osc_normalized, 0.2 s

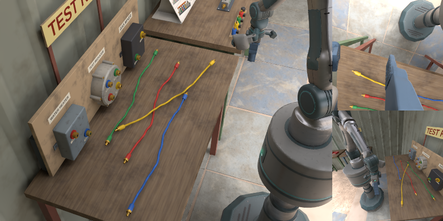R 292 -362 180, 0 0 -100, 0 100 0, 90. Base. Camera 222 1031 1259, 22 -65 -73, -95 -32 0

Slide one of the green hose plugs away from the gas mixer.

[0.043, 0.016, 0.002, -0.004, 0.012, 0.000, -1.00, 0.247, -0.190, -0.011]
